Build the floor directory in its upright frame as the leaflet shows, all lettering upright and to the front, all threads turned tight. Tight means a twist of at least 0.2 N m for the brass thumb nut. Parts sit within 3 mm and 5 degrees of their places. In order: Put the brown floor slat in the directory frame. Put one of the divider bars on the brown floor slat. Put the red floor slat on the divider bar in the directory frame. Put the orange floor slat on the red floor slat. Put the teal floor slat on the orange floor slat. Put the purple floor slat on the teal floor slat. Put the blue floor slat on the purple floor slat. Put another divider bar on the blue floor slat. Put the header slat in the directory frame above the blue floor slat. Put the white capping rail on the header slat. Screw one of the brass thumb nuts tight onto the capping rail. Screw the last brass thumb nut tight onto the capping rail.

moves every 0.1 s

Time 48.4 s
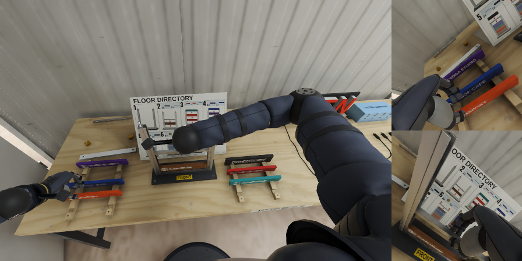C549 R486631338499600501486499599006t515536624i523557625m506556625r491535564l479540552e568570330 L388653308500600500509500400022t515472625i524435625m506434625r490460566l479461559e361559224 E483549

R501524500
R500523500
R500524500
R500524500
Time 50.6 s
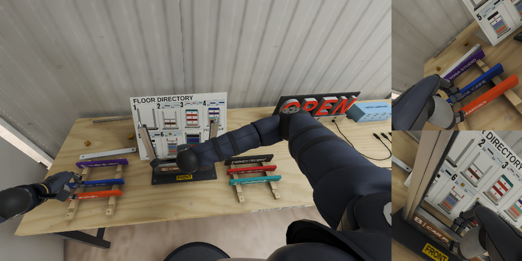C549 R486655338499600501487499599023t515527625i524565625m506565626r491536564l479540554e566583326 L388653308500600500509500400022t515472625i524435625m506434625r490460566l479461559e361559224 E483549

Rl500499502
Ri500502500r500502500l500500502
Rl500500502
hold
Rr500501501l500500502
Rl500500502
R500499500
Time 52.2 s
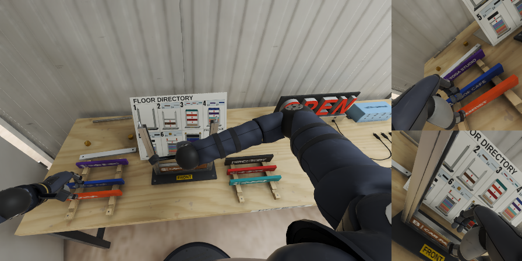C549 R486649337499600501487499599028t515525624i524568625m506568626r490540566l479539559e567581327 L388653308500600500509500400022t515472625i524435625m506434625r490460566l479461559e361559224 E483549

R504490488501500500500t500509498i499496499m500495498r500500498l500500499
R509488474504500502500t500503499i500499500m500498499r500500499l501500500
R516490463506501505500t501508498i500496499m500496499r500500498l500500499
R526494460509501507500t500499500i500501500m500501500r500500501l500500501e519511491
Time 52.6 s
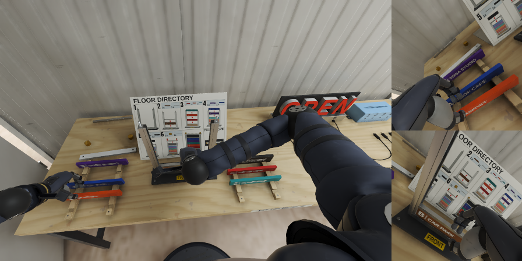C549 R491645326494600507487492599016t516533623i524565625m506563624r490540565l479539559e570582326 L388653308500600500509500400022t515472625i524435625m506434625r490460566l479461559e362559224 E483549

R536499464512501508500t500504500i500498500m500498500r500501499l500500499e527511488
R544505477513501508500t500508498i499496499m500496499r500500497l501500497e537509483
R550509491512501506500t501508498r500500497l501500497e546503479
R552510503511501502500t499492502i500502501m501503501r500500502l500500502e548494479
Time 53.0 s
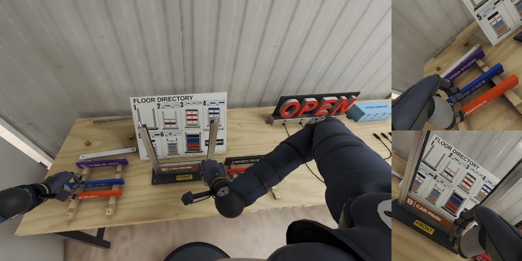C549 R509647319485596525490473596007t516539622i523561624m506560623r490540562l479539556e585585319 L388653308500600500509500400022t515472625i524435625m506434625r490460566l479461559e361559224 E483549

R552509510508502499500t499489503r500500502l500500502e549490475
R551506514505502496500i501503501r500500502l500500502e550485472
R551503516502502494500r500500501l500500501e546478472
R550498517499502493500e543469473
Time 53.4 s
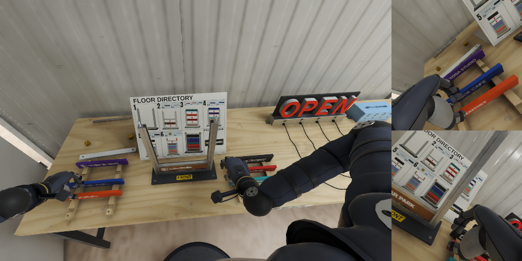C549 R531649325491595531491468594022t515529624i524565625m507565625r490540565l479539559e605578308 L388653308500600500509500400022t515472625i524435625m506434625r490460566l479461559e361559224 E483549

R550495517495502493500r500500501e542467466
R550493517493501494500e543466457
R550493516491501496500e538465454
R551493516491501498500
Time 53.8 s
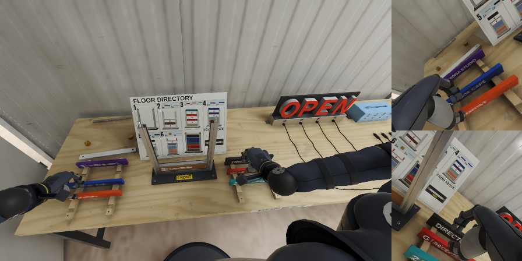C549 R550646331499597522490478597022t515528625i524565625m507565625r490540566l478539559e622563292 L388653308500600500509500400022t515472625i524435625m506434625r490460566l479461559e361559224 E483549

R549496515492501500500
R541504512495501501500
R530511509497500501500
R517517505
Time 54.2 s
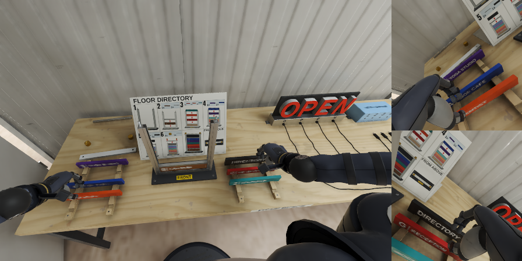C549 R568649336499599514491486599022t515528625i524565625m507565625r490540566l478539559e630556277 L388653308500600500509500400022t515472625i524435625m506434625r490460566l479461559e361559225 E483549

R506518502
R500512500
hold
R500500500
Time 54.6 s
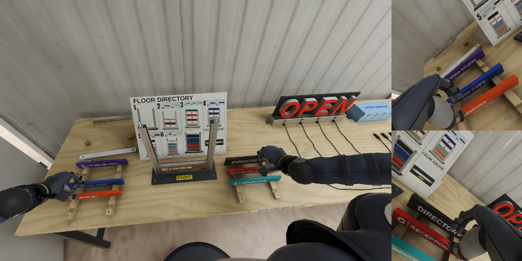C549 R569653336499599514491486599022t515528625i524565625m507565625r490540566l478539559e629557279 L388653308500600500509500400022t515472625i524435625m506434625r490460566l479461559e361559224 E483549

hold
R500502500
R500509500
R500517500
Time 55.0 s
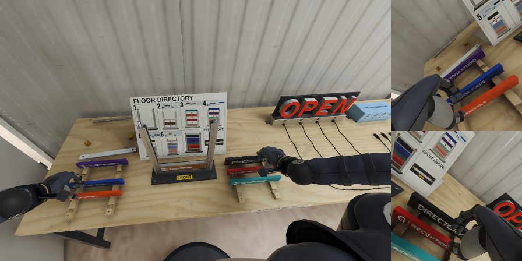C549 R569656336499599514491486599022t515528625i524565625m507565625r490540566l478539559e628558280 L388653308500600500509500400022t515472625i524435625m506434625r490460566l479461559e361559224 E483549

R500521500
R500521500
R500517499
R500512499
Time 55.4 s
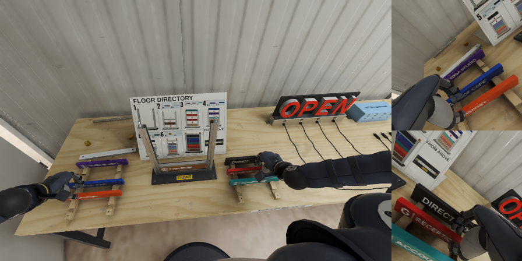C549 R569663336499599514491486599022t515528625i524565625m507565625r490540566l478539559e626562286 L388653308500600500509500400022t515472625i524435625m506434625r490460566l479461559e361559224 E483549

R500506500
hold
hold
hold
Rt500506500i500496500m500496500
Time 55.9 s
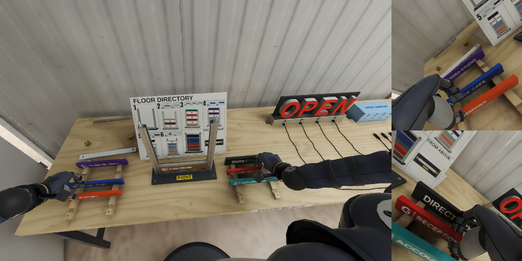C549 R569665336499599514491486599022t515528625i524565625m507565625r490540566l478539559e625562287 L388653308500600500509500400022t515472625i524435625m506434625r490460566l479461559e361559224 E483549

hold
Rt500506500i500495500m500495500
Rt500505500i500495500m500495500
Rt500505500i500495500m500495500
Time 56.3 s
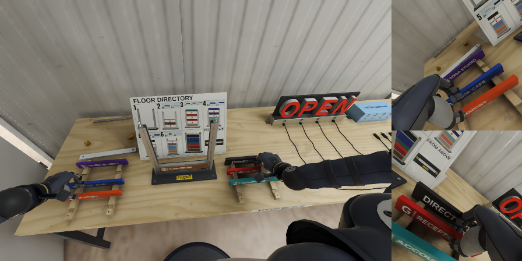C549 R569664336499599514491486599011t515534625i524560625m507560625r490540566l478539559e625562287 L388653308500600500509500400022t515472625i524435625m506434625r490460566l479461559e361559224 E483549

Rt500500499i500497500m499500500
Rt502515495i499495498m499495498r500500499l500500499
Rt503528488i497489495m499489494r500500497l501500497
Rt505537481i496484492m499483491
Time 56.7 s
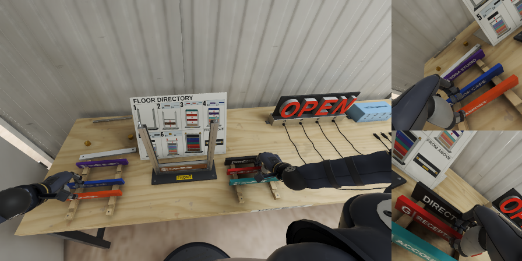C549 R569664336499599514491486599007t515536624i524558625m506558625r490540565l479539558e625562287 L388653308500600500509500400022t515472625i524435625m506434625r490460566l479461559e361559224 E483549

Rt505535482i497483492r500500497l501501497
Rr500500497
R500500500r500500497l500500498
Rt504534483r500500497l500500498
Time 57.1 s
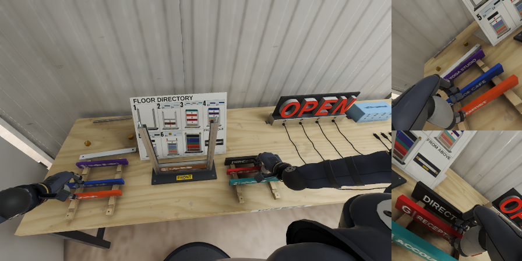C549 R569665336499599514491486599006t515537624i524558625m507558625r490540561l479540555e625562287 L388653308500600500509500400022t515472625i524435625m506434625r490460566l479461559e361559224 E483549

hold
Ri496483493r500501497l500501498
Rr500497503
Rr500497503
Rr500497503
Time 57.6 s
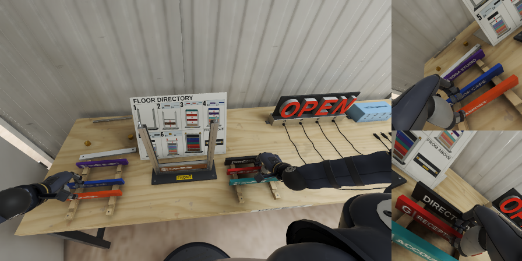C549 R569665336499599514491486599006t515537624i524558625m507558625r491537561l479541552e625562287 L388653308500600500509500400022t515472625i524435625m506434625r490460566l479461559e361559224 E483549

Rr500497503
Rr500497503
Rr500498503
hold
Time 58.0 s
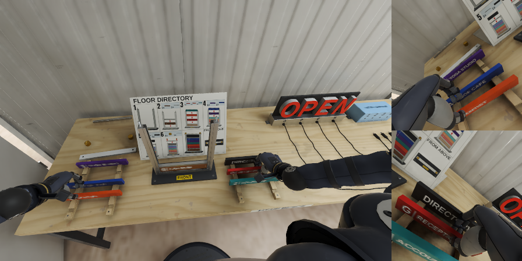C549 R569665336499599514491486599006t515537624i524558625m507558625r491534565l479541552e625562287 L388653308500600500509500400022t515472625i524435625m506434625r490460566l479461559e361559224 E483549

hold
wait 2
R500492500
R500483500
R500477500
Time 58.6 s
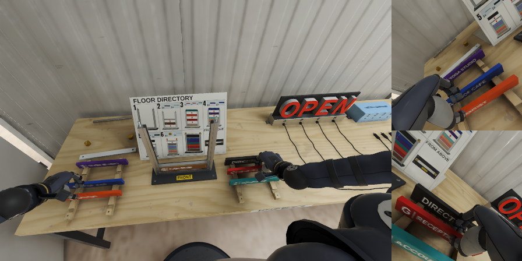C549 R569661336499599514491486599006t515537624i524558625m507558625r491534565l479541552e626561284 L388653308500600500509500400022t515472625i524435625m506434625r490460566l479461559e361559224 E483549

R499473500
R497465504502500499500
R494458508504501499500
R489454513506500499500
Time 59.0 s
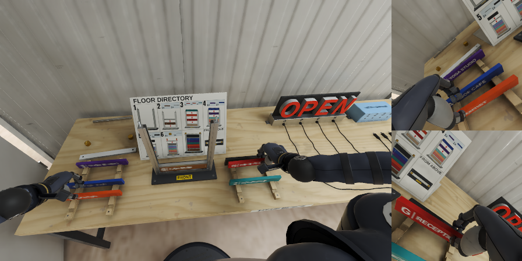C549 R568649337500599516491484598006t515537624i524558625m507558625r491534565l479541552e629556277 L388653308500600500509500400022t515472625i524435625m506434625r490460566l479461559e361559224 E483549

R484454518509500498500
R481455522511500498500
R479457524512500499500
R477458525511500500500
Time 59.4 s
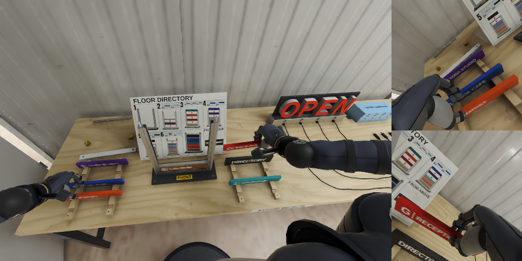C549 R561628347502595531491469595006t515537624i524558625m507558625r491534565l479541552e629555278 L388653308500600500509500400022t515472625i524435625m506434625r490460566l479461559e361559224 E483549

R476459525509500501500
R475460524506499502500
R473460523503499503500e490497524
R471459521502499503500e488495526
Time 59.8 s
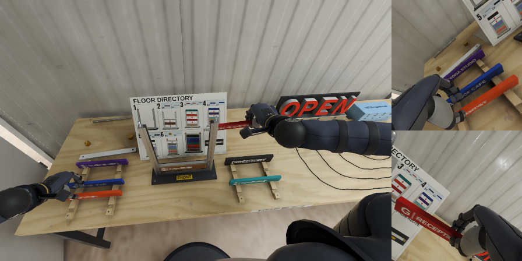C549 R550611358500592539491461592006t515537624i524558625m507558625r491534565l479541552e626556287 L388654308500600500509500400022t515472625i524435625m506434625r490460566l479461559e361559224 E483549

R470458519502499503500e485493528
R468459513501500504500e484492528
R467458507500500504500e481489527
R465460498500499504500
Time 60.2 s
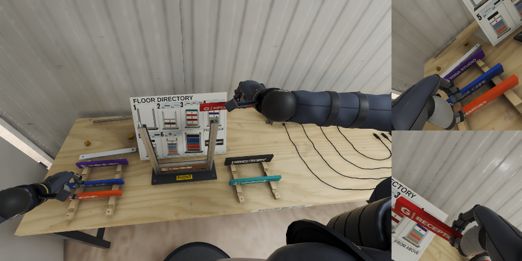C549 R536593364495591540493459591006t515537624i524558625m507558625r491534565l479541552e619552299 L388653308500600500509500400022t515472625i524435625m506434625r490460566l479461559e361559224 E483549

R464462490499499504500
R463466482495499503500
R463470476492499501500
R462475472489499499500e463476530
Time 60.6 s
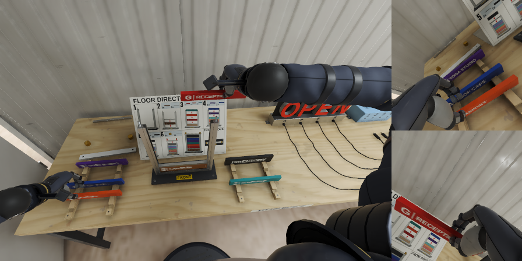C549 R520578357490593535493465593006t515537624i524558625m507558625r491534565l479541552e608546311 L388653308500600500509500400022t515472625i524435625m506434625r490460566l479461559e361558224 E483549

R461480469487500497500e457471530
R458487469487500496500e450472529
R457495470489500495500
R460504475492500496500
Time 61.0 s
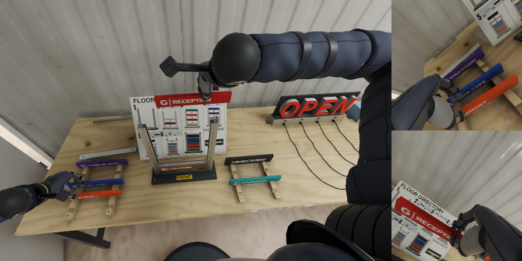C549 R503573343496598518492482598006t515537624i524558625m507558625r491534565l479541552e588535323 L388653308500600500509500400022t515472625i524435625m506434625r490460566l479461559e361558224 E483549

R466511481495500497500
R480515489497500498500
R492515495
R499509499
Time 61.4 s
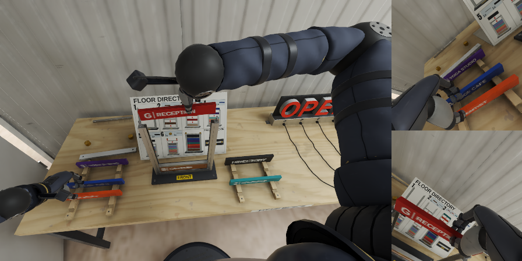C549 R494578338499599513491487599006t515537624i524558625m507558625r491534565l479541552e575535328 L388653308500600500509500400022t515472625i524435625m506434625r490460566l479461559e362558224 E483549

hold
R500500500
hold
hold
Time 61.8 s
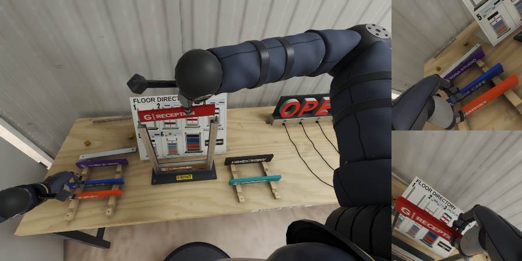C549 R494579338499599513491487599006t515537624i524558625m507558625r491534565l479541552e575536328 L388653308500600500509500400022t515472625i524435625m506434625r490460566l479461559e361558224 E483549

R501505500500500502500
R501510500499501504500
R502513500499501504500
R501512500500501503500
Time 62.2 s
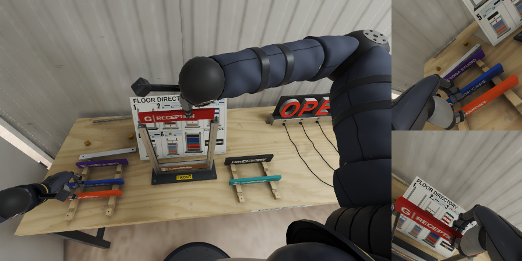C549 R494583338495599512493488599006t515537624i524558625m507558625r491534565l479541552e576538328 L388653308500600500509500400022t515472625i524435625m506434625r490460566l479461559e361558224 E483549

R501509500500500502500
R500507500e503502500
R500507500
R500507500
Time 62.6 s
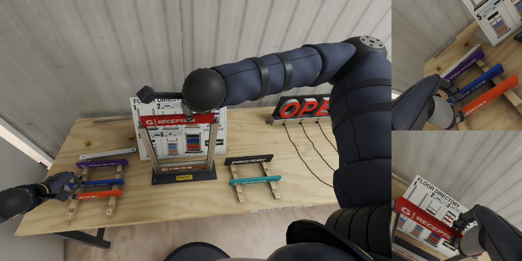C549 R494587338493599512493488599006t515537624i524558625m507558625r491534565l479541552e577541329 L388654308500600500509500400022t515472625i524435625m506434625r490460566l479461559e361559224 E483549

R501507499
R501506500
hold
hold
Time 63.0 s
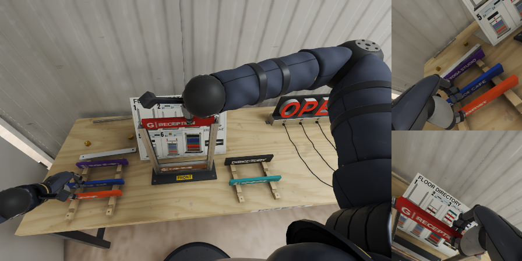C549 R494589338493599512493488599006t515537624i524558625m507558625r491534565l479541552e577542329 L388654308500600500509500400022t515472625i524435625m506434625r490460566l479461559e361559224 E483549

hold
hold
R500506500500500499500
R501513500
R501521500501500499500
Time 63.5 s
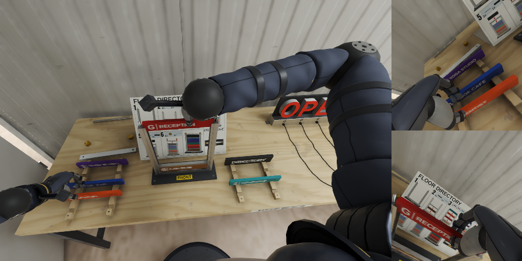C549 R494592338494599512493488599006t515537624i524558625m507558625r491534565l479541552e577543329 L388654308500600500509500400022t515472625i524435625m506434625r490460566l479461559e361559225 E483549

R501526500
R501529500e499513502
R501529500e497514501
R501528500e497513501
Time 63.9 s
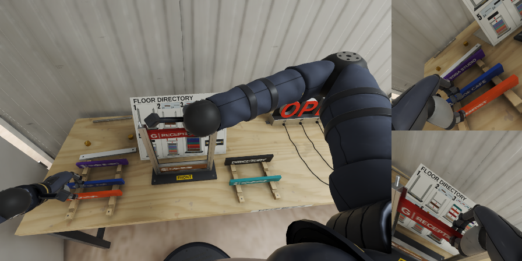C549 R494602338495599513492487599006t515537624i524558625m507558625r491534565l479541552e576549330 L388654308500600500509500400022t515472625i524435625m506434625r490460566l479461559e361559224 E483549

R501529500
R501529501
R501530500
R501529500
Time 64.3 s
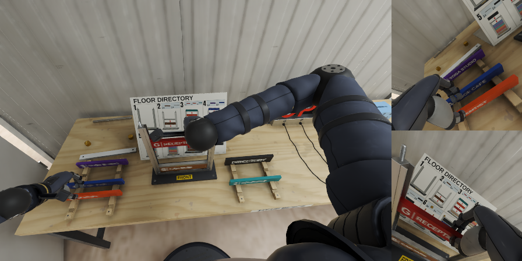C549 R494616338495599513492487599006t515537624i524558625m507558625r491534565l479541552e575556330 L388654308500600500509500400022t515472625i524435625m506434625r490460566l479461559e361559224 E483549

R501529501
R501529500e498513500
R501529500
R501528501
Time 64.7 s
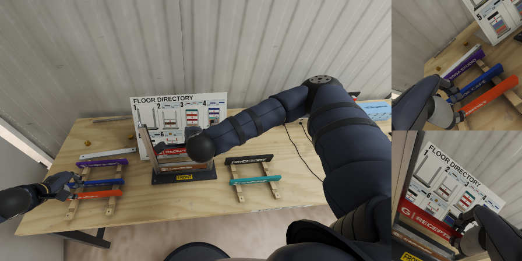C549 R494628338495599513492487599006t515537624i524558625m507558625r491534565l479541552e573563330 L388653308500600500509500400022t515472625i524435625m506434625r490460566l479461559e361559224 E483549

R501529501
R501529500
R501529500e496515498
R501526501e495510499
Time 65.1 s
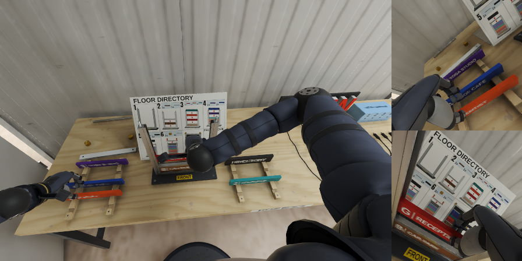C549 R494640338495599513492487599006t515537624i524558625m507558625r491534565l479541552e572570329 L388653308500600500509500400022t515472625i524435625m506434625r490460566l479461559e361559224 E483549

R501522501
R500516501
R500510500
R500505500
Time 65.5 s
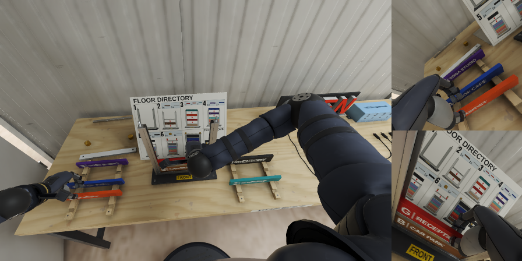C549 R494647338495599513493487599006t515537624i524558625m507558625r491534565l479541552e570573329 L388653308500600500509500400022t515472625i524435625m506434625r490460566l479461559e361559224 E483549

hold
hold
Rt502518493i498491497m499491496 L500509500
Rt501500500i500499500m500499500 L500518499
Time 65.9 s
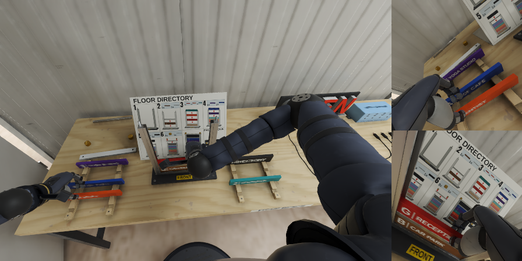C549 R494648338495599513493487599007t515537624i524558625m507558625r491534565l479541552e570574329 L388656308500600500509500400022t515472625i524435625m506434625r490460566l479461559e361559225 E483549

R500501501t500499500i500501500m500501500 L500522499
Rt500498500i500503500m500503500 L500521500
Rt500497500i500504500m500504500 L501516500
R500499500t500493500i500507500m500507500r500502500l500500502 L500511499
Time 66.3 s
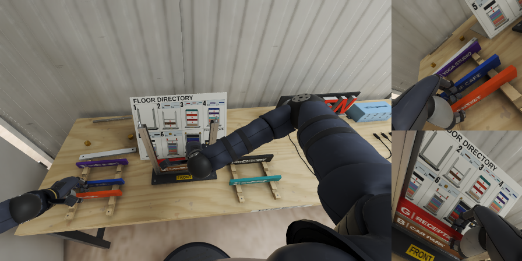C549 R494648338495599513493487599013t515533624i524561625m507561625r491534565l479541552e571574329 L388663308500600500509500400022t515472625i524435625m506434625r490460566l479461559e362564228 E483549

R500494500t500492500i500505500m500505500r500503502l500500503 L500505500
R500489499t500495500l500499503
R500486500t500499500m499501500r500503502l500500503
R500486500r499503499l500499504
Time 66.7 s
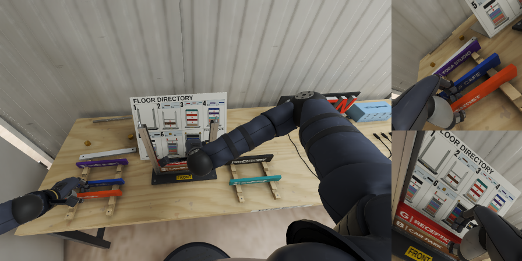C549 R494643338495599513493487599025t515527624i524566625m506566625r491538567l479540557e571572329 L388664308500600500509500400022t515472625i524435625m506434625r490460566l479461559e362565228 E483549

R500491500r499503499l500499503
R500496500l500499502
hold
hold
Lt500494500i500504500m500504500
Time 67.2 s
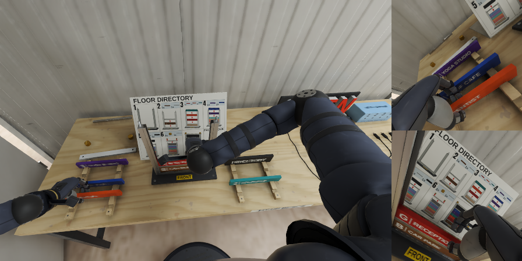C549 R494642338495599513493487599024t515527624i524566625m506567625r490540566l478539559e572571329 L388664308500600500509500400022t515472625i524435625m506434625r490460566l479461559e362565228 E483549

Lt500493500i500505500m500505500
Lt500494500i500506500m500505500
Lt500494500i500506500m500505500
Lt500494500i500506500m500505500
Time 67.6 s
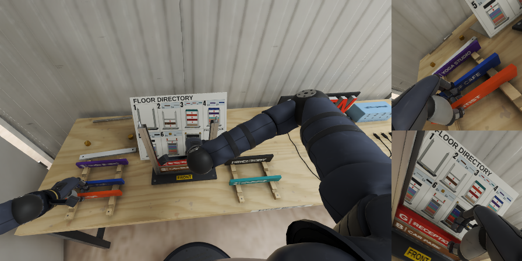C549 R494642338495599513493487599024t515527624i524566625m506567625r490540566l478539559e572571329 L388664308500600500509500400010t515465625i524440626m507440626r490460566l479461559e362565228 E483549

Lt501493498i499504499m500503499
Lt503479492i498509496m499508496r500500498l500500498
Lt504467484i497515493m499514492r500500497
Lt505465481i497518492m499516491r500500497l501500497
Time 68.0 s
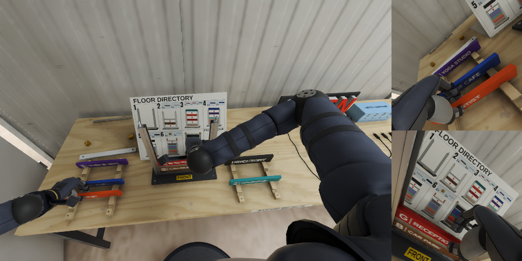C549 R494642338495599513493487599024t515527624i524566625m506567625r490540566l478539559e572571329 L388664308500600500509500400007t515463625i524441626m506441625r490460565l479461558e362565228 E483549

Lt505465481i497520491m498518490r500500497
Lr500500497l501499498
Li494519492r500500497l500500498
Lt503463481m505516492r500500497l500500498
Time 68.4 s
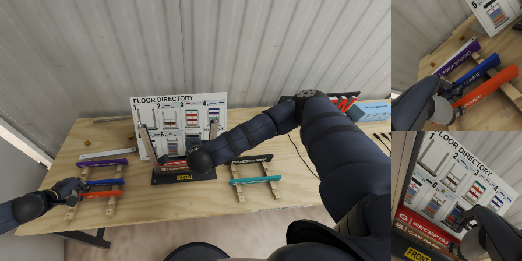C549 R494642338495599513493487599024t515527624i524566625m506567625r490540566l478539559e572571329 L388664308500600500509500400006t516464625i527443625m500443624r490460561l479460555e362565228 E483549

Lr500504502l500500498
Lt504465482r500503502
Lt505464482m496518490r500503503
Lm495519489r500503503
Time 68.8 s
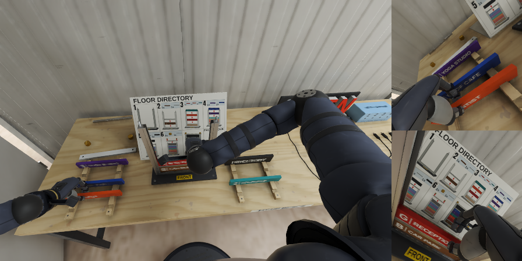C549 R494642338495599513493487599024t515527624i524566625m506567625r490540566l478539559e572571329 L388664308500600500509500400006t515463624i522442625m509442625r491464562l479460553e362565228 E483549

Lr500503503
hold
hold
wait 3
R498493495 L500492500
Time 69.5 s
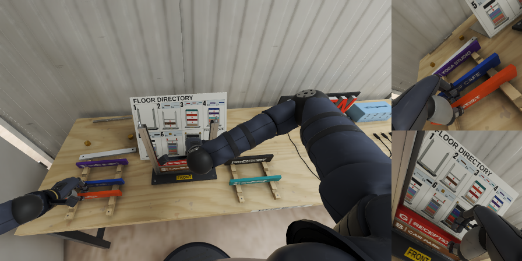C549 R494642338495599513493487599024t515527624i524566625m506567625r490540566l478539559e572571329 L388664308500600500509500400006t514463624i521442625m507442625r491467565l479460553e362565228 E483549

R497487488e494496502 L500483500
R497489475502500502500e491500502 L500477500
R501496465503500503500e491509500 L501474501
R514504467504500504500e504514496 L506472508501500501500
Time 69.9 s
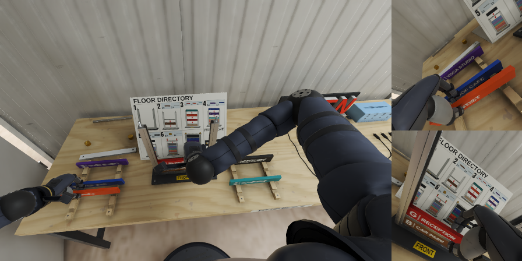C549 R493638329492599515493484599024t515527624i524566625m506567625r490540566l478539559e569572329 L388656308500600500509500400006t514463624i521442625m507443624r491467565l479460553e362560225 E483549

R529510476505500505500e521513491 L512470516504500502500
R543514487507500505500e537510486 L517466523509500504500
R550514495509500504500e546506482 L521462526513500506500
R552513500508500501500e555506474 L522462527516500507500
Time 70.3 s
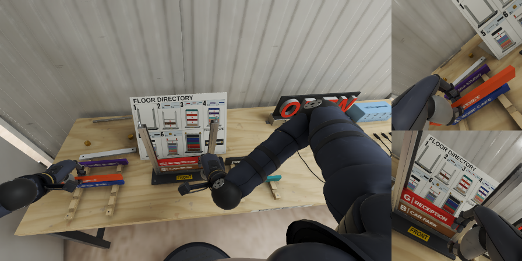C549 R509642322486596525494474596024t515527624i524566625m506567625r490540566l478539559e582576324 L394642317495599512509512401006t514463624i521442625m507443624r491467565l479460553e361558226 E483549

R552512503507500499500e559507463 L522464526517500507500
R552511506505501496500e560501459 L523464525517500505500
R552509507501501494500e554491458 L524461526516501503500
R552506508496501493500e550479459 L525460526511501501500
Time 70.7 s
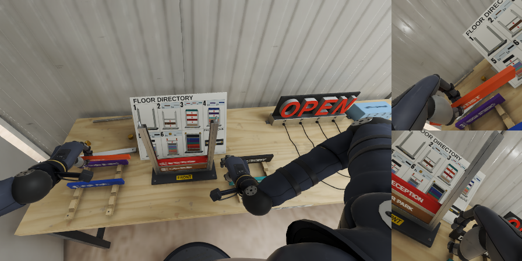C549 R531647325491595531493468595024t515527624i524566625m506567625r490540566l478539559e607576308 L403626329487593535506536407006t514463624i521442625m507443624r491467565l479460553e362560231 E483549

R552503507491500493500 L525460526507501499500
R552499507487500494500 L526460525504501498500
R552496504484500495500 L527459524502501497500
R551493500485500497500 L530458521502501497500e508482530
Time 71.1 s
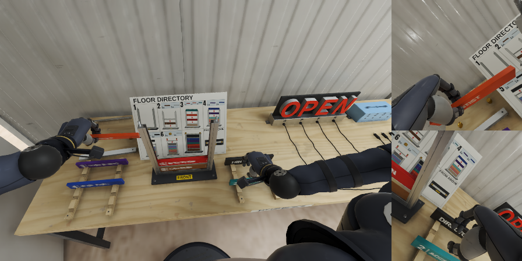C549 R551648326499599517491483598024t515527624i524566625m506567625r490540566l478539559e625561288 L413611338489590542506542410006t514463624i521442625m507443624r491467565l479460553e364556242 E483549

R547493497488500500500 L532458518502501497500
R536501496492500501500 L535459514501501496500
R524510496495500501500 L536461511500501496500
R512516498 L538463508500501496500
